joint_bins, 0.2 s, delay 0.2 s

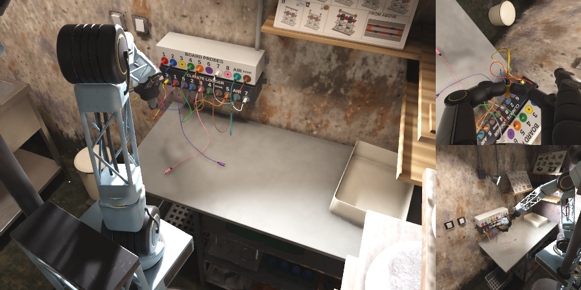R joints -26 6 5 127 48 13 -70, 571 367 364, 42 46 -78, 40 68 62, 4, tips 0 -16 156, 30 100 175, 0 11 159, -30 102 173. Torso joints 595. Base. Camera -249 -486 1239, 59 37 -72, 52 -85 -2

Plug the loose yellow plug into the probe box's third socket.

144 131 135 129 174 140 71 0 128 128 128 128 128 128 128 128 128 128 128 128 128 128 128 128
